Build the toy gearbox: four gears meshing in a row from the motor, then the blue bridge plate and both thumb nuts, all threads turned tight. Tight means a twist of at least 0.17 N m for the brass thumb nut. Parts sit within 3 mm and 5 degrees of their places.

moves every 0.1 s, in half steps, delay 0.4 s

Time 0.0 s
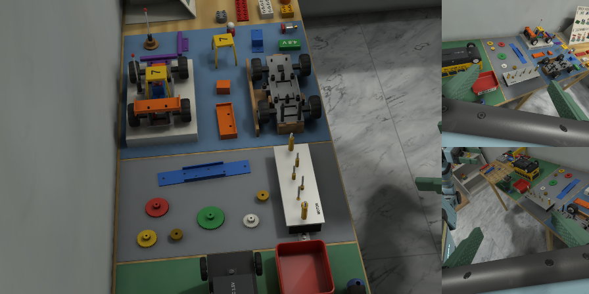C549 R590683531466547419411510544110e621718621 L570694411422546543547498588110e641737367

hold
B505499500
B517497500
B533494500
B546491500
B552490500
B551490500
B543492500
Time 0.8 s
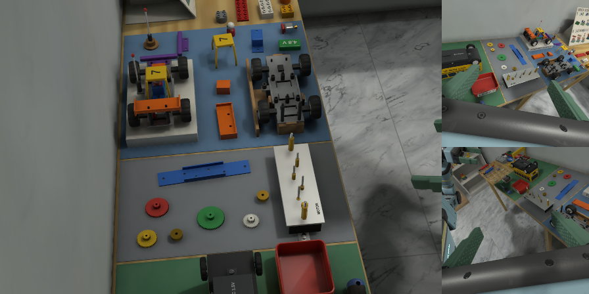C549 R587682532465547419410509544110e619718622 L567693413422546543547498588110e639737368

B530494500
B513497500
hold
hold
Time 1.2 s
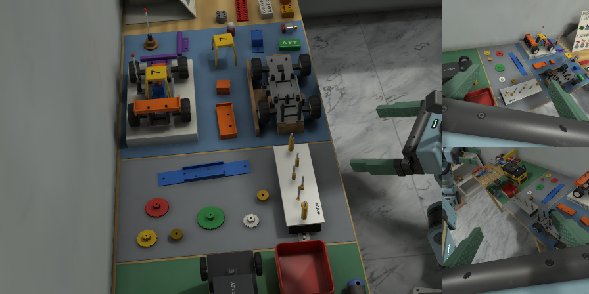C549 R565683542466547419411510544110e600718631 L546694423422546543547498588110e620737377

hold
hold
hold
hold
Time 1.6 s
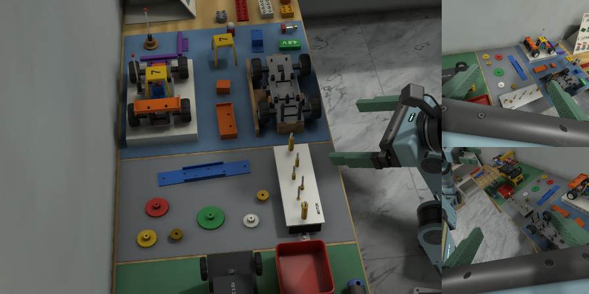C549 R561683544466547419410510543110e592718635 L541694425422546543547498588110e612737380

hold
hold
hold
hold
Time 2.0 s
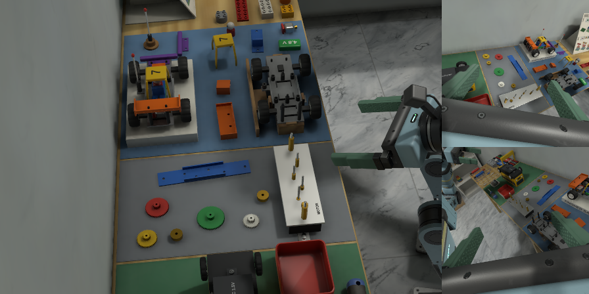C549 R561683544466547419411510544110e593718634 L541694425422546543547498588110e613737380

Le481510507
Le469516513
Le467516514
Le467514514
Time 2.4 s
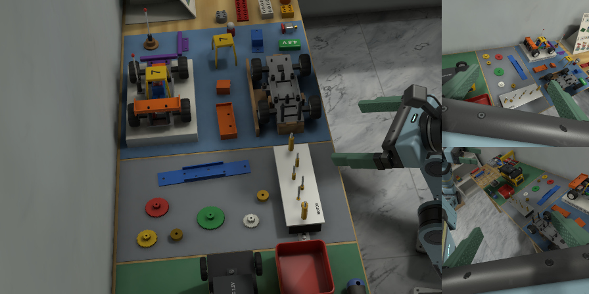C549 R561683544466547419411510544110e593718634 L541694425422546543547498588110e613737380

Le464514517
Le465514516
Le465512516
Le462512520
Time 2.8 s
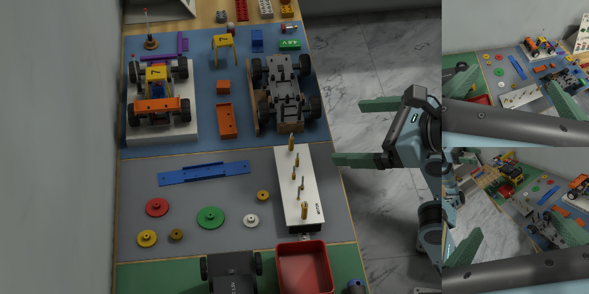C549 R561683544466547419411510544110e593718634 L541694425422546543547498588110e608739382

Le468510518
hold
hold
hold
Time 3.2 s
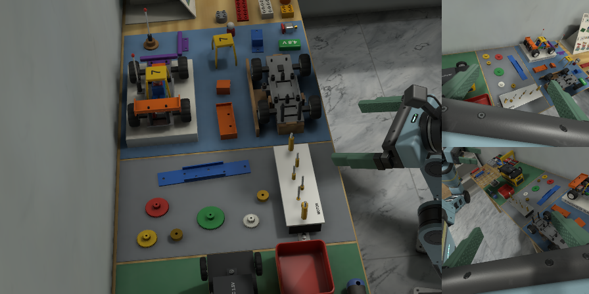C549 R561683544466547419411510544110e593718634 L541694425422546543547498588110e600742386

L492508503498492494460e513490489
L479518505496480489460e524478479
L459534510493462481460e525456470
L443550512491448474460
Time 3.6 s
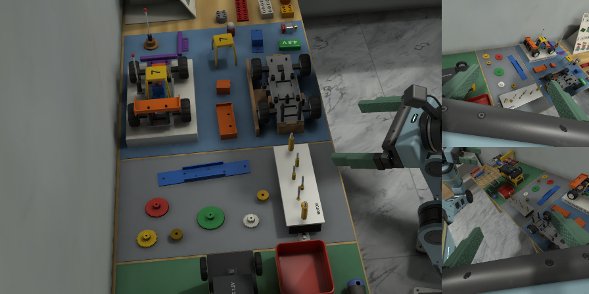C549 R561683544466547419411510544110e593718634 L541694425422546543547498588110e596743388

L438554516493444468460
L438552517498444469471
L444550515500446470500
L450548513501448474500
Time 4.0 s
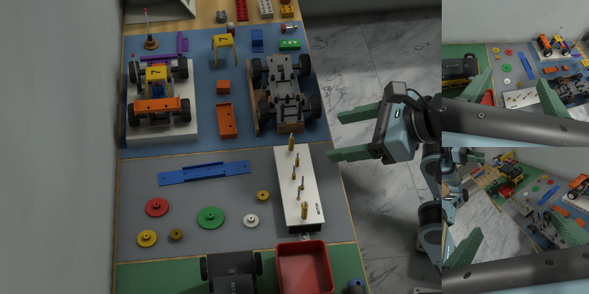C549 R561683544466547419411510544110e593718634 L535699426421556525528497596064e600738384

L452546515504450475500e476328521
L450548520507450472500
L445552524513446470500
L441552525515442471500
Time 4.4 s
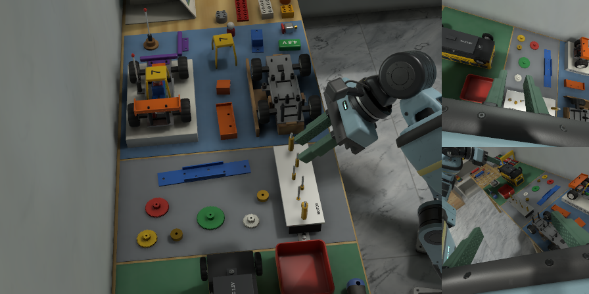C549 R561683544466547419411510544110e593718634 L524709429430572497492497600028e600711378

L442554529518440473500
L454546525515452478500
L470534517512468487500
L486518507507484495500
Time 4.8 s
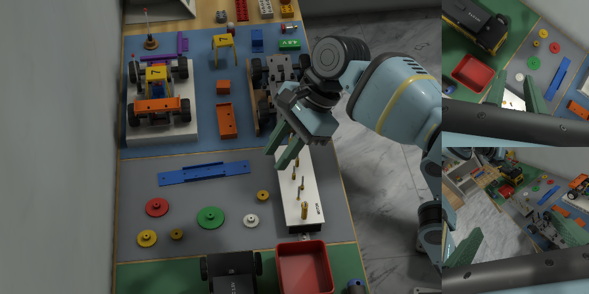C549 R561683544466547419411510544110e593718634 L511721433456586475450499586028e590676387

hold
L500500500
hold
hold
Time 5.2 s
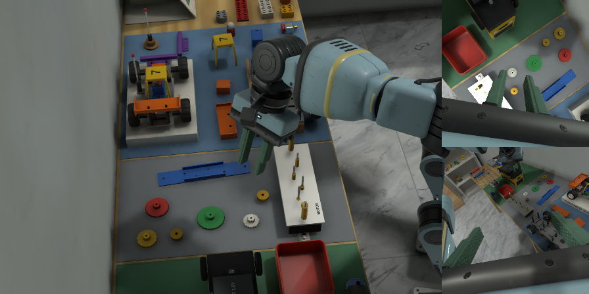C549 R561683544466547419411510544110e593718634 L503730438477594473425500566028e575667403

L500500500e499508496
Le493526487
Le490540482
Le490544482
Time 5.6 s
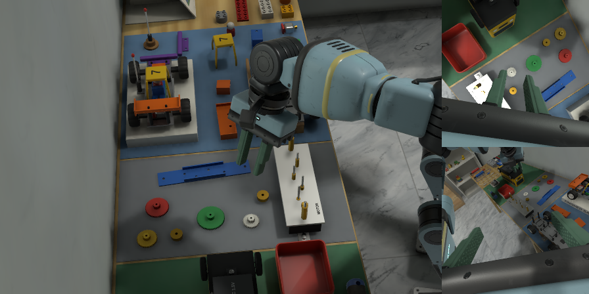C549 R561683544466547419411510544110e593718634 L503731438477594474425500566028e574667404

Le490544484
Le491542486
Le488540491
Le489538493
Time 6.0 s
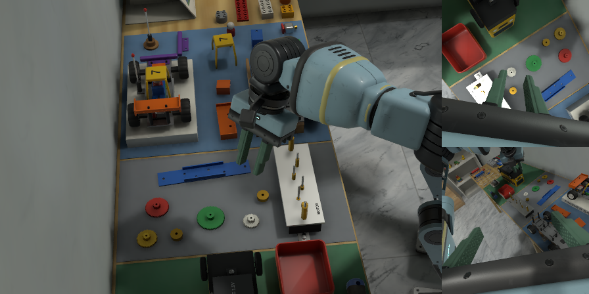C549 R561683544466547419411510544110e593718634 L503731438476594474425500566028e573671402

Le490536495
Le492536494
Le490536497
Le489536500
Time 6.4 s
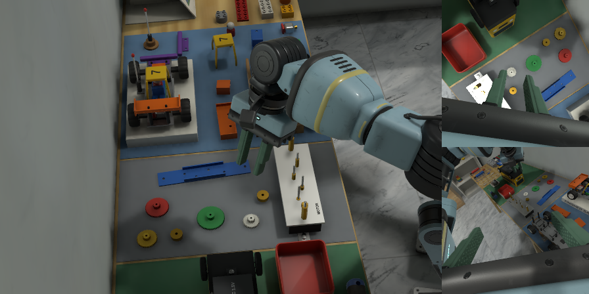C549 R561683544466547419411510544110e593718634 L503730438476594474425500566028e571680399

Le493532498
Le492530501
Le492532501
Le492534501
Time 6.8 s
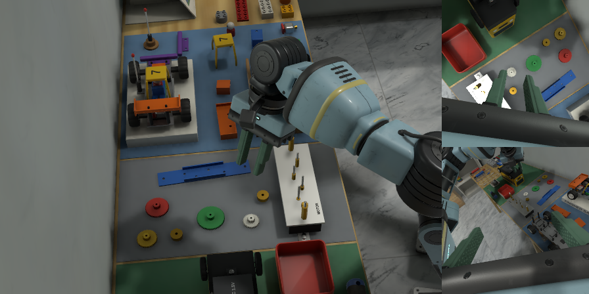C549 R561683544466547419411510544110e593718634 L503730438476594474425500566028e569688398

Le491530503
Re499500498 L500502500499500498500e491530505
Le490534508
Le493532505
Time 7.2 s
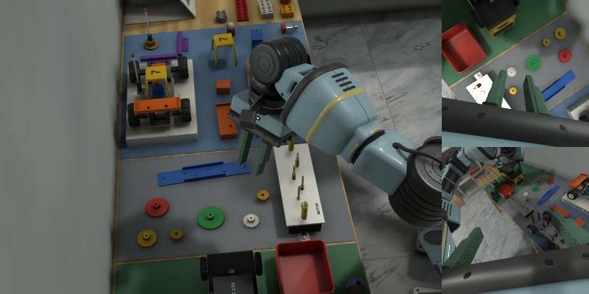C549 R561683544466547419411510544110e592718634 L502730438476593474425499566028e567695397

hold
hold
hold
hold
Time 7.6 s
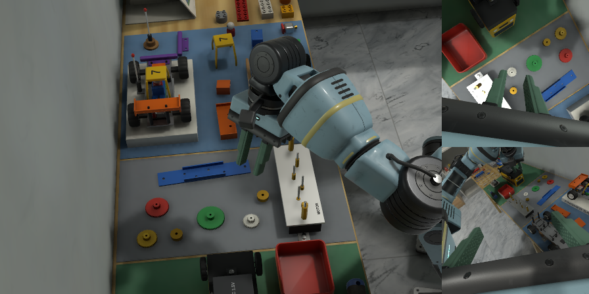C549 R561683544466547419411510544110e592718634 L503731438477594474425500566028e566702398

L500502500
L500514500
L500534500e509500490
L499564498e514492486
L499588498e514494486
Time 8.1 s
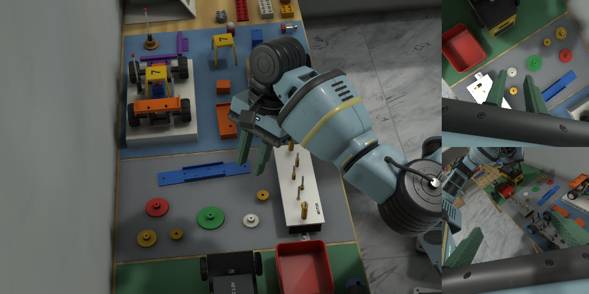C549 R561683544466547419411510544110e592719634 L502731438477594474425500566028e565704399

L498600501e512496487
L498600501e506498494
L500574500e503496497
L500548500503500501500e500494500
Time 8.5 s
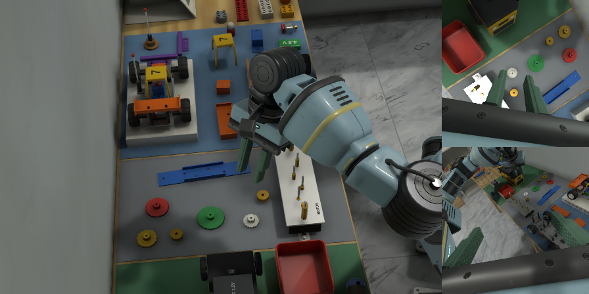C549 R561683544466547419411510544110e592718634 L502738438477594473425500566028e567704397

L500524500
hold
hold
hold
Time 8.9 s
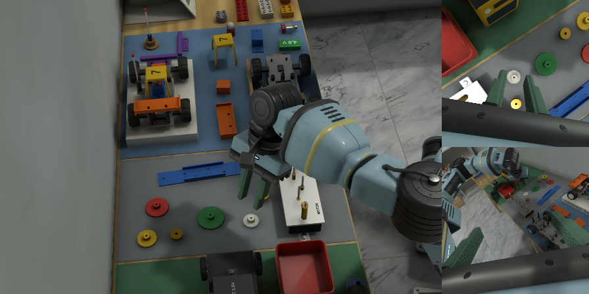C549 R561683544466547419411510544110e592718634 L502758438477594473425500566028e568703396

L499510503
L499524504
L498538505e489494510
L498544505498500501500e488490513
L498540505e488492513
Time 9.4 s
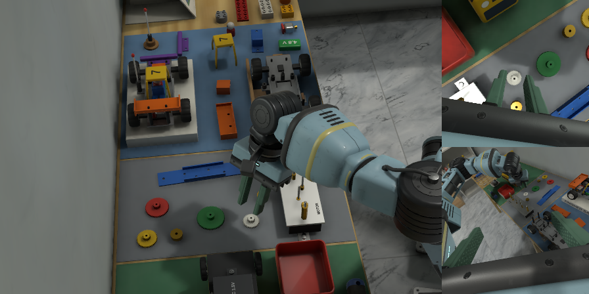C549 R561683544466547419411510544110e592718634 L502761438477594474425499566028e568703396

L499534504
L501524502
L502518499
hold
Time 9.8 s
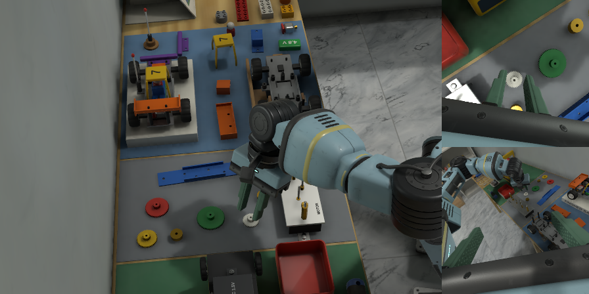C549 R561683544466547419411510544110e592718634 L502768439477594474425500566028e566702398

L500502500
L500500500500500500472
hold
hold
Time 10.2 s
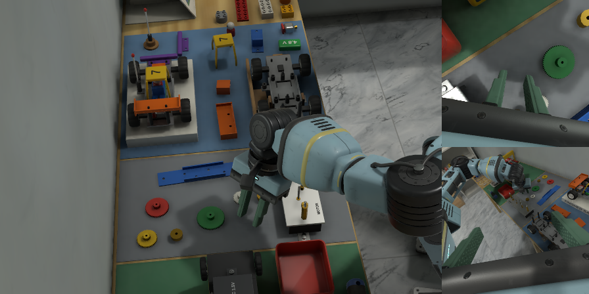C549 R561683544466547419411510544110e592718634 L502773439477594474425500566028e565702399

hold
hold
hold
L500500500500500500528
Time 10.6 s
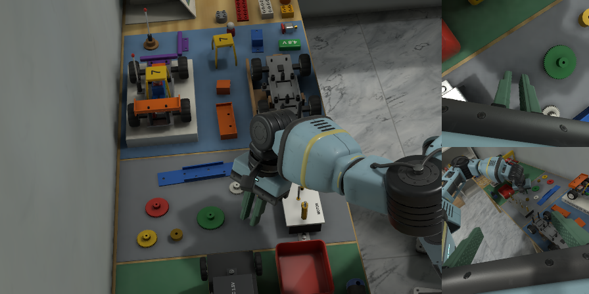C549 R561683544466547419411510544110e592718634 L502774439477594474425500566014e565702399

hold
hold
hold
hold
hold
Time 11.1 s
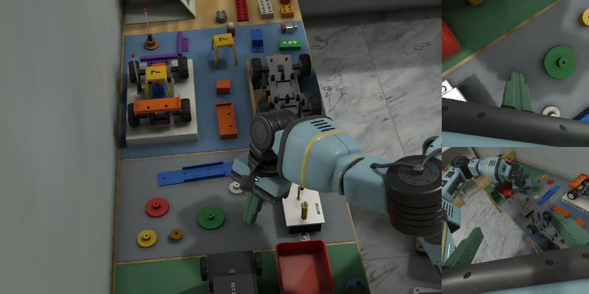C549 R561683544466547419411510544110e592718634 L502774439477594474425500566002e565702399

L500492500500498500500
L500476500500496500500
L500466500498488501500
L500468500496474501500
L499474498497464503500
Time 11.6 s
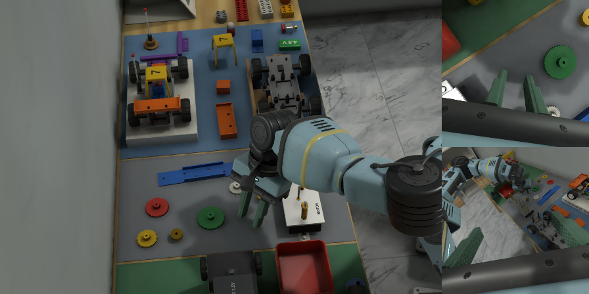C549 R561683544466547419411510544110e592718634 L502774439477594474425500566028e565702399

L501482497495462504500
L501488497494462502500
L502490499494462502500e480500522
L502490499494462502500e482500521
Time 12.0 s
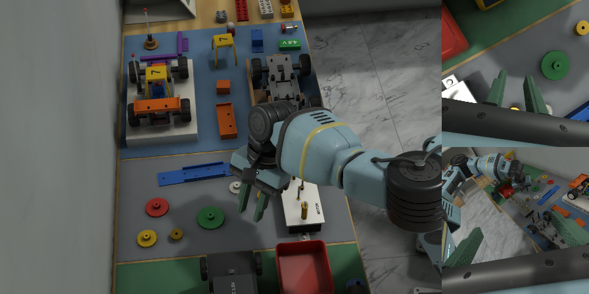C549 R561683544466547419411510544110e592718634 L502769439478593471421500561028e564700400

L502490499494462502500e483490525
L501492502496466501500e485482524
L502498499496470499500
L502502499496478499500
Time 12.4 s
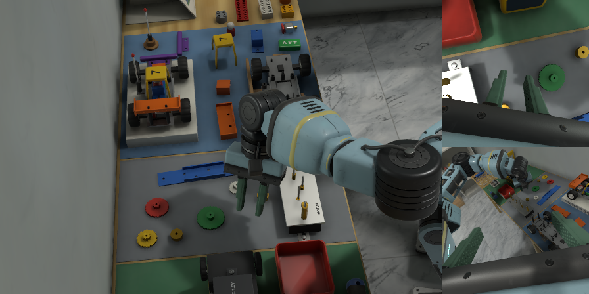C549 R561683544466547419411510544110e592718634 L502765439486592463407500536028e561699404

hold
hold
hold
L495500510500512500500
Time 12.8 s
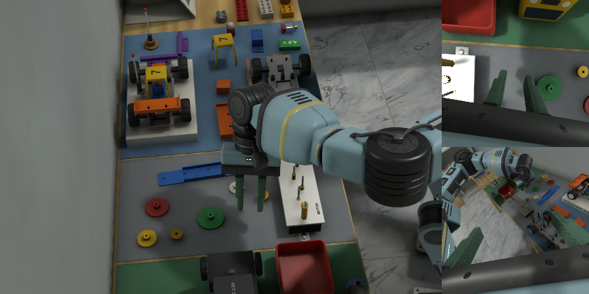C549 R561683544466547419411510544110e592718634 L503763439497590456400500508028e557697409

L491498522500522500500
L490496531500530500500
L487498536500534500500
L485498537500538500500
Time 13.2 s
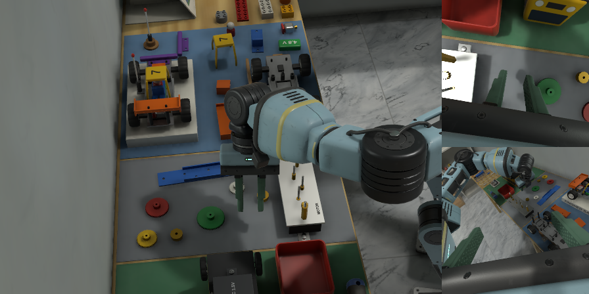C549 R561683544466547419411510544110e592718634 L503764438499589455400500503028e557697410

L485498537500538500500
L485498537500536500500e494500508
L486500539498536501500e494504508
L488500538498536501500
